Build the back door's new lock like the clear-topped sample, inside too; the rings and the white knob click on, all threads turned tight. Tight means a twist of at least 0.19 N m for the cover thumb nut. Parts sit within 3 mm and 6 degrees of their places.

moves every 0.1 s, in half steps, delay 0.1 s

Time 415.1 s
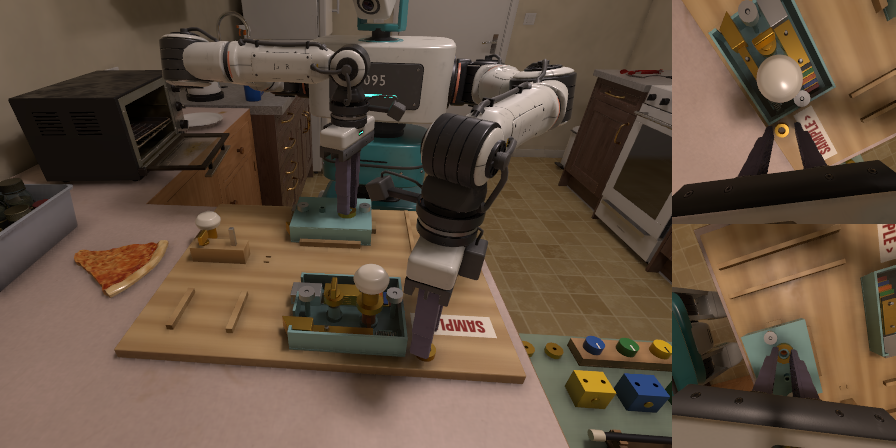C533 R504591406500600500452500412021e432524424 L529598331500600500545500589038e576532389

R500528500
R500534500
hold
R500530500
R500518500
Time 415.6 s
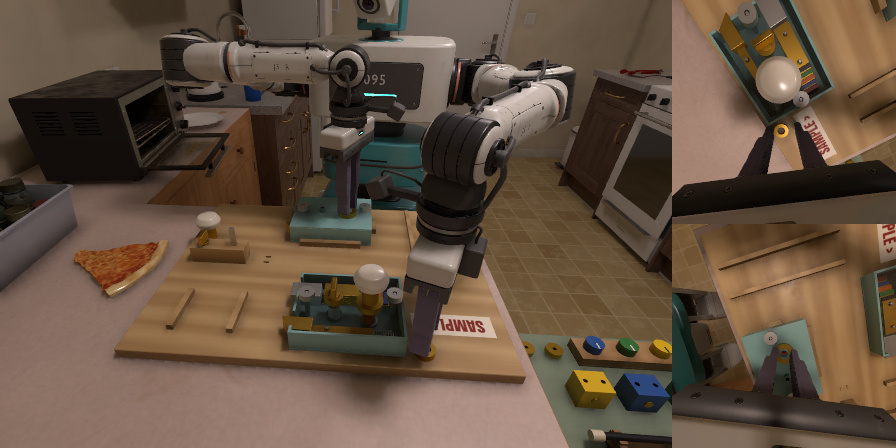C533 R505591406500600500452500412021e432525424 L529598331500600500545500589038e576532389

R500508500
R500504500
hold
hold
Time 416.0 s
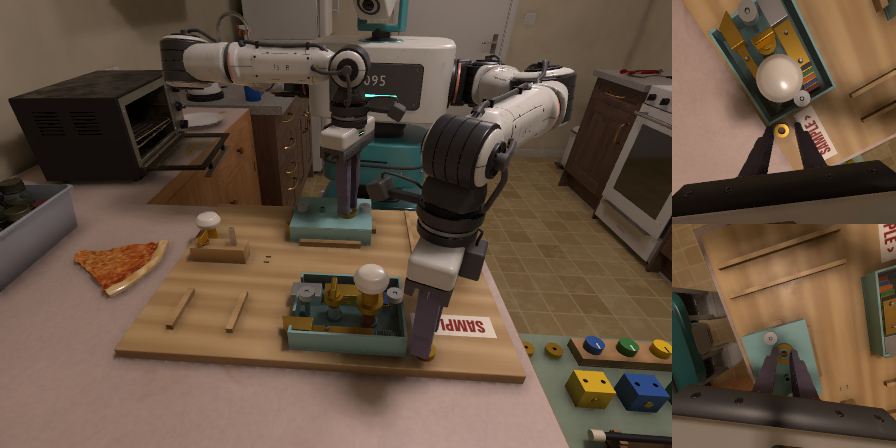C533 R505591406500600500452500412021e432525424 L529599331500600500545500589038e576533389

hold
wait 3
R494492498500498500500
R487478494500496500500
R463468482500492500500e475484518
